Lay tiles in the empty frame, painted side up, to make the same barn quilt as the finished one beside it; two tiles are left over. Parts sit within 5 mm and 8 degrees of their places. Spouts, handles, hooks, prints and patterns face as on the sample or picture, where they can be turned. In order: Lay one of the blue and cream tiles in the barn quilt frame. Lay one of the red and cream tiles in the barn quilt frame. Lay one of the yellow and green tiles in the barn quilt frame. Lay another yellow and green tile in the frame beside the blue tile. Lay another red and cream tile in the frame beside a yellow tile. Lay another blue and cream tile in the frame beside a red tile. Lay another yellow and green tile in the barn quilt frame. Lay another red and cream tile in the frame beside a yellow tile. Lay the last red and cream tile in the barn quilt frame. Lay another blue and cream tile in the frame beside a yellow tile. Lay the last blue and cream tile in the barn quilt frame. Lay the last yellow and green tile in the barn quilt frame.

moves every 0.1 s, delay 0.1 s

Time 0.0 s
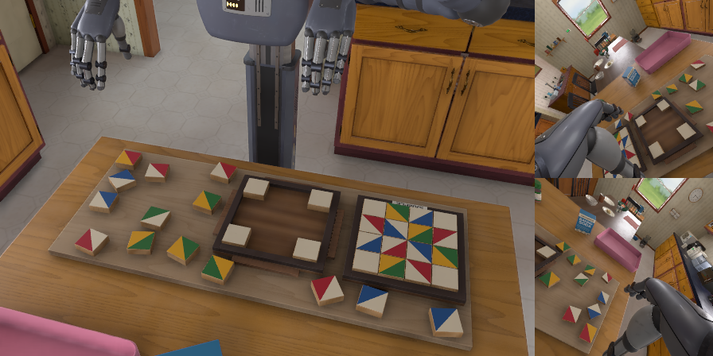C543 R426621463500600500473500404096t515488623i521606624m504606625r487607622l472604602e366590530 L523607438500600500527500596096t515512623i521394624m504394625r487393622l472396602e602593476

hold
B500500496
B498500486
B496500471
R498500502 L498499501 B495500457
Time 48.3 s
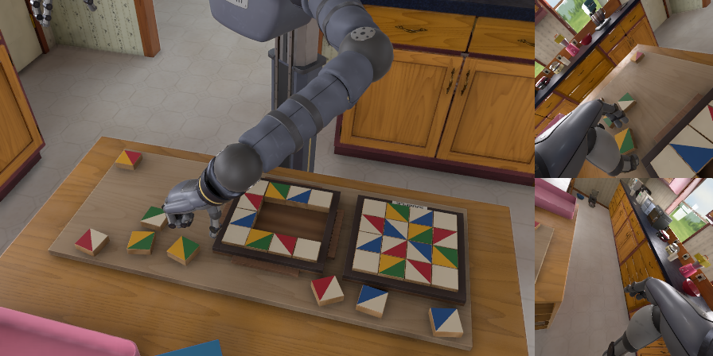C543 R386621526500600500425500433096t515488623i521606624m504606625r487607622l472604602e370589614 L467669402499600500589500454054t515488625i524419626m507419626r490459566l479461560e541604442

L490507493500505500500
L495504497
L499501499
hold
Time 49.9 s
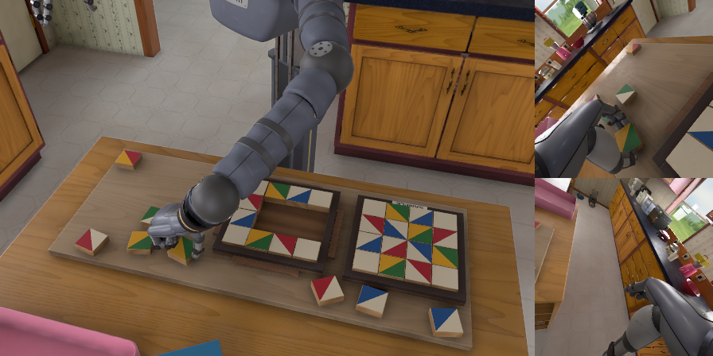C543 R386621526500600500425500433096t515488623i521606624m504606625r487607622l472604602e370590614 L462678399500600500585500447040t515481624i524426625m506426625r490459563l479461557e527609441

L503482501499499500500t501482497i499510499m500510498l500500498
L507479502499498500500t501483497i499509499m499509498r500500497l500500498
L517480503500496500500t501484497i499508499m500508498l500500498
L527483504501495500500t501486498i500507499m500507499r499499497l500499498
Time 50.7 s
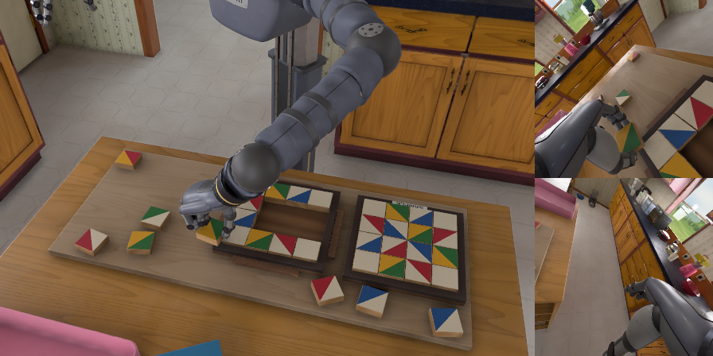C543 R386621526500600500426500433096t515488623i521606624m504606625r487607622l472604602e370590614 L479667401500600500590499456041t514482624i524426626m507426626r490459557l479460552e550602444

L553500509500495500500r500499499
L553500509501495500500t501489498i500505499m499505498r500499500
L550500508501495500500t501488498m499506498
L545501507500495500500t501487498i500506499
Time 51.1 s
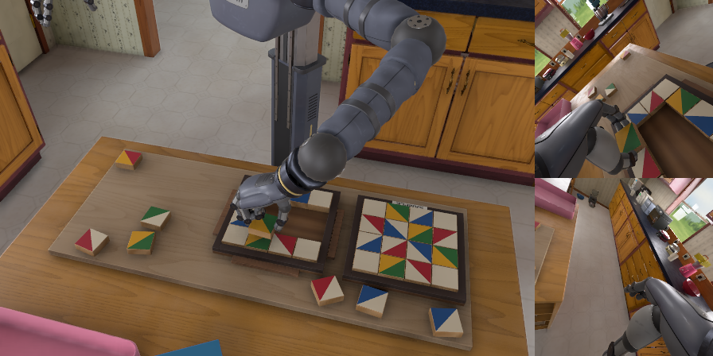C543 R386621526500600500425500433096t515488623i521606624m504606625r487607622l472604602e370590614 L502666405500600500593500464041t515482624i524426625m506427625r490458556l478459551e571603453

L537506506500495500500t501486498
L528509505501495500500m500507498r500499499
L519509503501496499500
L511507502500497499500l500499499
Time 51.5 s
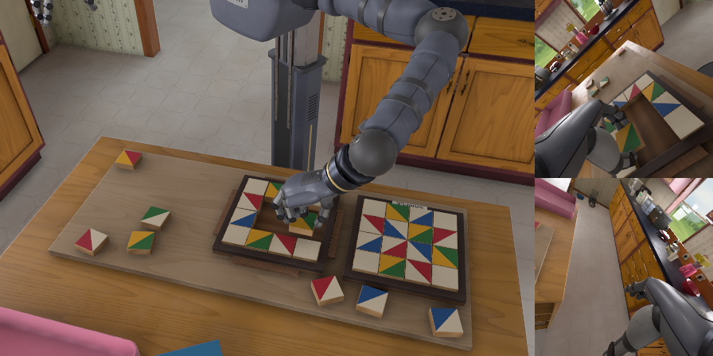C543 R386621526500600500425500433096t515488623i521606624m504606625r487607622l472604602e370590614 L519669408500600500596500471041t515482624i524426625m506427625r490457556l478459551e582603462

L505504501m500506498
hold
L500500500t500488498
Lm500506499
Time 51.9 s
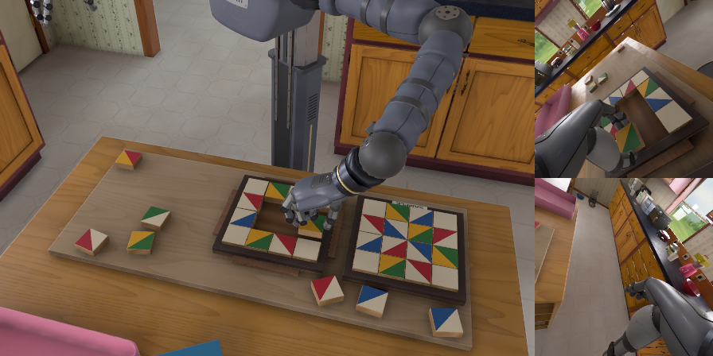C543 R386621526500600500425500433096t515488623i521606624m504606625r487607622l472604602e370590614 L522671408500600500596500474041t515482624i524426625m506427625r490457556l478458551e583603463

L500501500
L500504500t501487498
L499507500
L499508500500501501500
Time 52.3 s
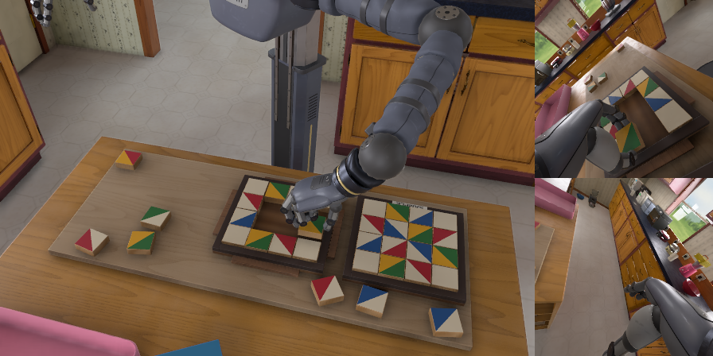C543 R386621526500600500425500433096t515488623i521606624m504606625r487607622l472604602e370590614 L522672408501600500596499474041t514482624i524426625m507426625r490457556l478458551e583603463

L500507499t501491499i499504500m500505499
L501505498500500500500t500497500i500501500m500502500
L501503498t500501500i500499500m500499500
L501501499t500502500i500498500m500498500
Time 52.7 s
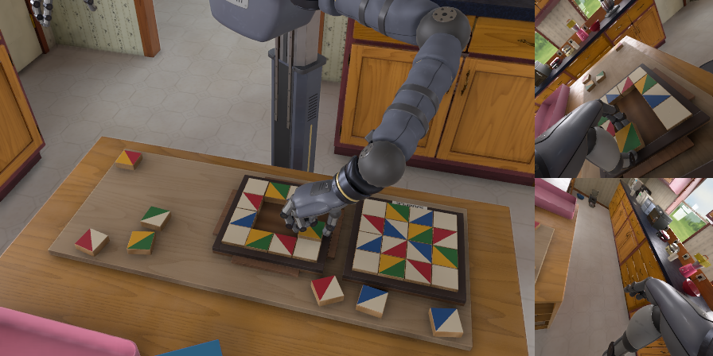C543 R386621526500600500425500433096t515488623i521606624m504606625r487607622l472604602e370590614 L522675407500600500596500473042t514482624i524426626m507426626r490457556l478458551e582603462

Lt500503500i500497500m500497500
Lt500504500i500496500m500496500
L500500500t500504500i500495500m500495500r500502504l500502503
Ll500501503
